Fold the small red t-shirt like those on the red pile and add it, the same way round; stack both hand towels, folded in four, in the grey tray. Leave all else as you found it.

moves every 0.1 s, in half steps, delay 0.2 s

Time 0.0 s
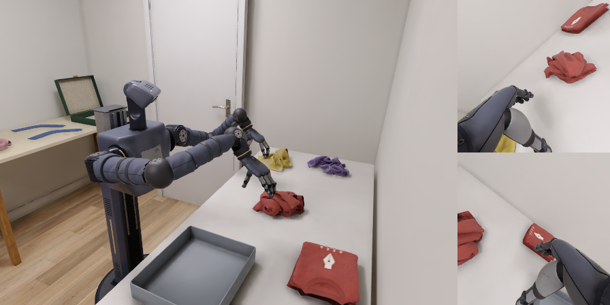C522 R532636499500600500589500454096t515488623i521606624m504606625r487607622l472604602e449602458 L539644611500600500411500546096t515512623i521394624m504394625r487393622l472396602e478646670

hold
R500496500 L500496500
R500486500e500486500 L500484500e500486500
R498470501e500470500 L500470500e500470500
R498458501e500458500 L498458501e500458500
R497448499e500454500 L497450499e503450501
R499448498e500454500 L499448498e503450501
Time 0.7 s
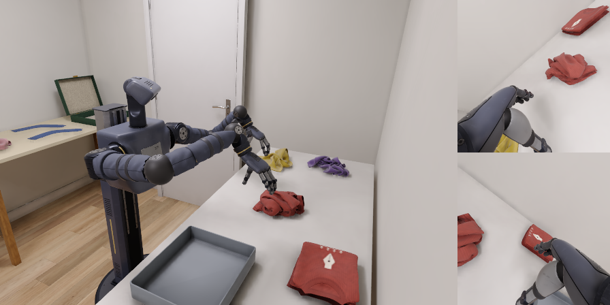C522 R532630499500600500589500454096t515488623i521606624m504606625r487607622l472604602e449596458 L539638611500600500411500546096t515512623i521394624m504394625r487393622l472396602e478640670

R500452500e500454500 L500452500e501454502
R500458500e500456500 L500458500e500458500
R500460500e500458500 L500460500e500460500
R500460500e500460500 L500460500e500460500
R500460500e500460500 L500460500e500462500
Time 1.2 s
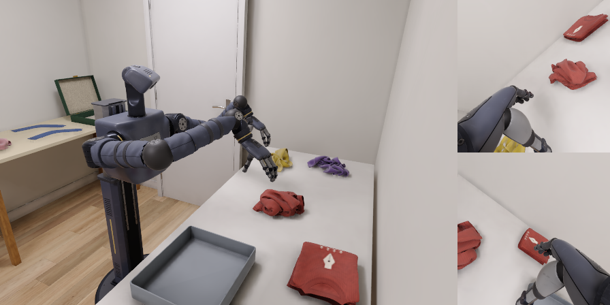C522 R532617499500600500589500454096t515488623i521606624m504606625r487607622l472604602e449584458 L539626610500600500411500546096t515512623i521394624m504394625r487393622l472396602e478628670

R500460500e500460500 L500460500e500460500
R500460500e500460500 L500460500e500460500
R500460500e500460500 L500460500e500460500
R500464500e499464498 L500464500e497466499
R500476500e501470497 L500476500e495476498
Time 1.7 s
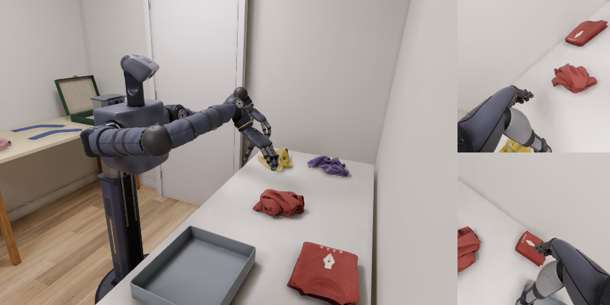C522 R532606499500600500589500454096t515488623i521606624m504606625r487607622l472604602e449573458 L539615611500600500411500546096t515512623i521394624m504394625r487393622l472396602e478617670

L498490501
R499500498
hold
hold
R498498501 L499498498
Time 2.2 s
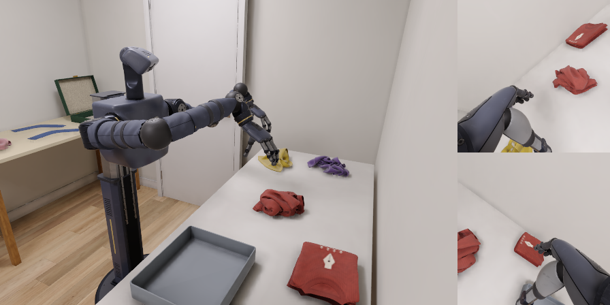C522 R532603499500600500589500454096t515488623i521606624m504606625r487607622l472604602e449570458 L539612611500600500411500546096t515512623i521394624m504394625r487393622l472396602e478614670

R498498501
B500500506
B500500516
B500500528
R500498504 L500500504 B500500539
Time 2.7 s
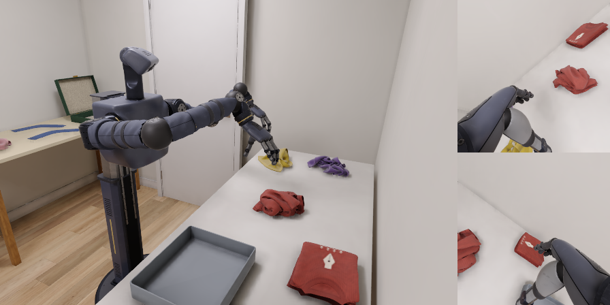C522 R533603501500600500590500456096t515488623i521606624m504606625r487607622l472604602e451570459 L538612613500600500410500544096t515512623i521394624m504394625r487393622l472396602e476614671

R500498506 B500500549
L500500504 B500500558
R501500502 L499498503 B500500565
B500500571
L498500501 B500500576
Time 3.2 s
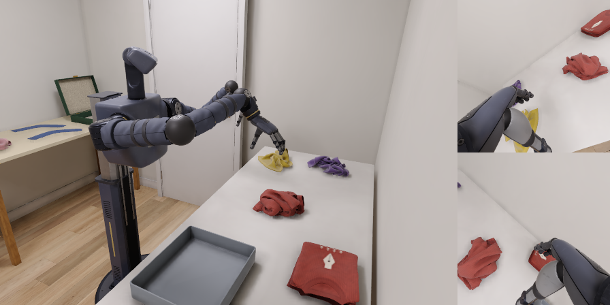C522 R543603529500600500596500473096t515488623i521606624m504606625r487607622l472604602e470570472 L526612640500600500404500527096t515512623i521394624m504394625r487393622l472396602e454614685

L498500501 B500500579
B500500579
R498498501 L498498501 B500500579
B500500577
B500500573
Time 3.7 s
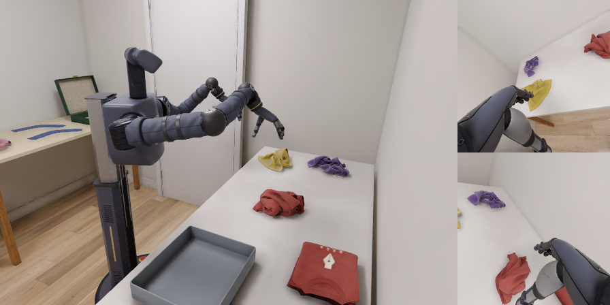C522 R546603574500600500600500502096t515488623i521606624m504606625r487607622l472604602e493570498 L498612675500600500400500498096t515512623i521394624m504394625r487393622l472396602e416614697

B500500566
B500500560
L501500497 B500500551
R501500497 B500500542
R500500496 L503498497 B500500531
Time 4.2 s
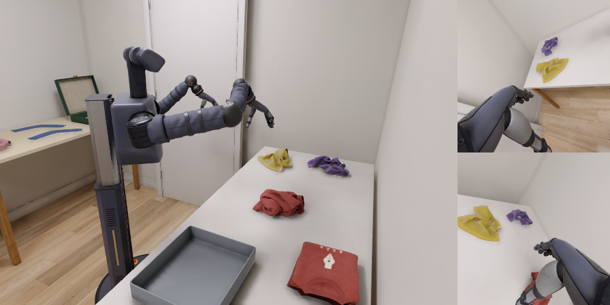C522 R539603610500600500597500526096t515488623i521606624m504606625r487607622l472604602e505569524 L468612697500600500403500474096t515512623i521394624m504394625r487393622l472396602e383614698

L503498497 B500500520
B500500508
R502500495 L503500497
hold
hold
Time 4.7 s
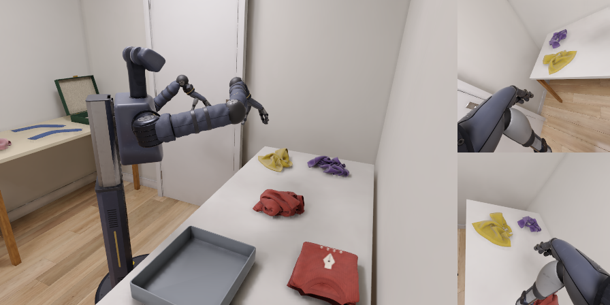C522 R536603619500600500595500532096t515488623i521606624m504606625r487607622l472604602e508570531 L459612701500600500405500468096t515512623i521394624m504394625r487393622l472396602e374614698

hold
hold
B500500503
B500500511
B500500524
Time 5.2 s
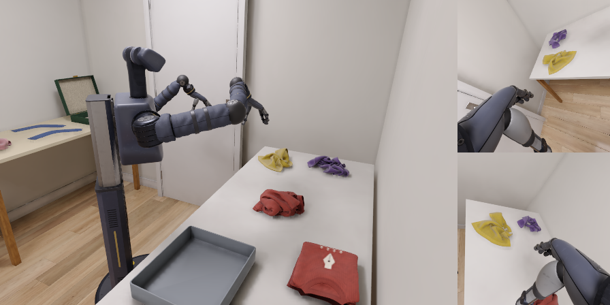C522 R536603619500600500595500532096t515488623i521606624m504606625r487607622l472604602e508570530 L459612701500600500405500468096t515512623i521394624m504394625r487393622l472396602e374614698

L496500501 B500500538
R496500506 B500500551
B500500560
B500500568
L498500501 B500500572
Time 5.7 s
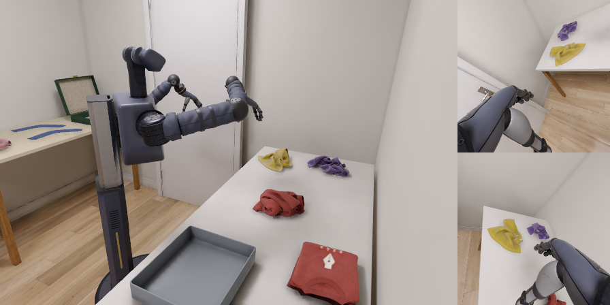C522 R526603640500600500589500546096t515488623i521606624m504606625r487607622l472604602e511570548 L438612709500600500411500454096t515512623i521394624m504394625r487393622l472396602e354614693

B500500575
R498498501 B500500575
B500500574
B500500569
B500500561
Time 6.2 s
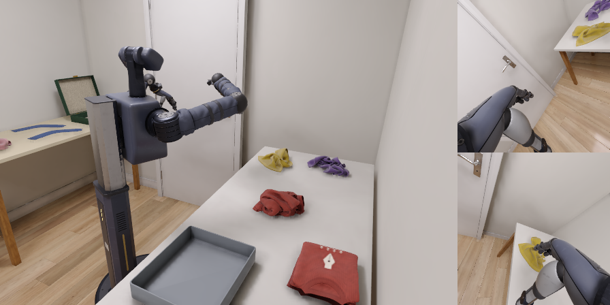C522 R499603673500600500573500569096t515488623i521606624m504606625r487607622l472604602e511569581 L396612716500600500427500431096t515512623i521394624m504394625r487393622l472396602e320614677

B500500551
R503500497 L503498497 B500500540
B500500528
R505500496 L504498499 B500500514
L504500500 B504500504
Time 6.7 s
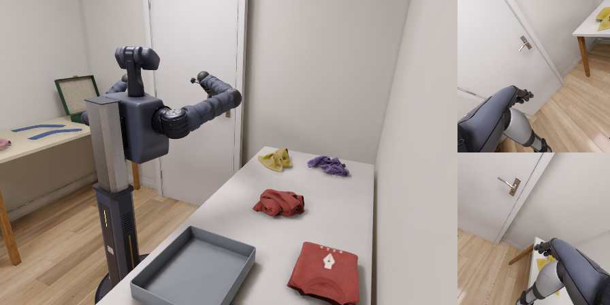C522 R478603690500600500559500580096t515488623i521606624m504606625r487607622l472604602e506569602 L369612714500600500441500420096t515512623i521394624m504394625r487393622l472396602e301614663

B513500499
L505500502 B526500499
B539500499
B550500500
B558500500
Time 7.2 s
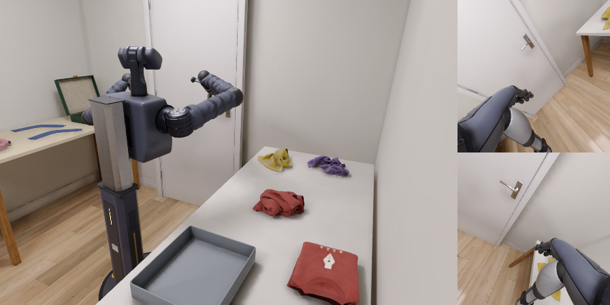C522 R483602697500600500559499581096t515488623i521606624m504606625r487607622l472604602e512569610 L374611721500600501441501419096t515512623i521394624m504394625r487393622l472396602e306614670

B562500500
R502500499 B563500499
B562500499
B557500500
B549500500
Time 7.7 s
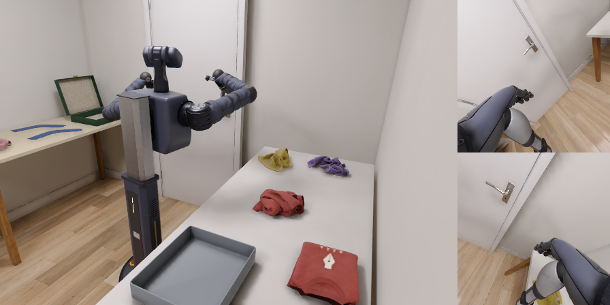C522 R503603724500600500559500581096t515488623i521606624m504606625r487607622l472604602e531570636 L394612748500600500441500419096t515512623i521394624m504394625r487393622l472396602e326614697

B539500500
B528500500
B515500500
B504500498
B499500493
